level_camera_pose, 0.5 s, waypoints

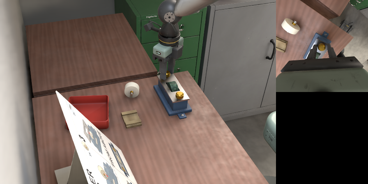R 98 704 1011, 0 100 0, 62 0 79, 35. Camera 774, 0 61 79, 100 0 0
R525676503500600500562500579035

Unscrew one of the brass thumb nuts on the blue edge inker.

R525676503500600500592500539035
